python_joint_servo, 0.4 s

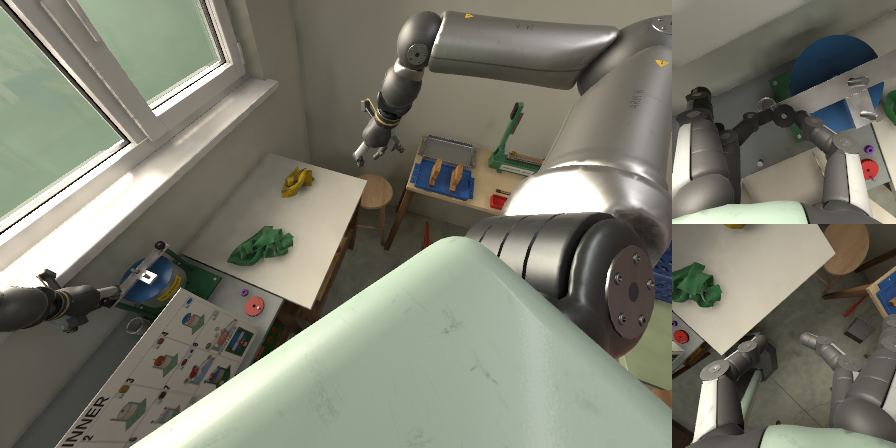R joints 127 73 -124 116 -76 0 -138, 499 -404 392, 25 0 -97, -1 -100 0, 37, tips 0 -28 145, 23 102 129, 0 26 146, -23 102 129. L joints 98 60 -127 99 -44 -18 -139, 585 403 215, 38 7 -92, 12 -99 -3, 22, tips 0 20 145, 23 -85 142, 0 -19 147, -23 -81 144. Torso joints 844. Base. Camera 113 -38 838, 46 -30 -84, -54 -84 0
right.servo_j([2.222, 1.270, -2.166, 2.032, -1.327, 0.001, -2.402])
right.gripper.move(0.037)
right.move_thumb(0.000, -0.028, 0.145)
right.move_index(0.023, 0.102, 0.129)
right.move_middle(0.000, 0.026, 0.146)
right.move_ring(-0.023, 0.102, 0.129)
left.servo_j([1.707, 1.050, -2.211, 1.728, -0.765, -0.307, -2.420])
left.gripper.move(0.022)
left.move_thumb(0.000, 0.020, 0.145)
left.move_index(0.023, -0.085, 0.142)
left.move_middle(0.000, -0.019, 0.147)
left.move_ring(-0.023, -0.081, 0.144)
torso.move(0.844)
base.move(0.000, 0.000, 0.000)

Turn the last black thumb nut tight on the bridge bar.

right.servo_j([2.221, 1.270, -2.166, 2.031, -1.326, 0.001, -2.403])
right.move_middle(0.000, 0.027, 0.146)
right.move_ring(-0.023, 0.102, 0.130)
left.servo_j([1.644, 0.916, -2.082, 1.597, -1.038, -0.247, -1.926])
left.gripper.move(0.025)
left.move_thumb(0.000, 0.022, 0.144)
left.move_index(0.023, -0.084, 0.143)
left.move_middle(0.000, -0.021, 0.146)
left.move_ring(-0.023, -0.083, 0.142)
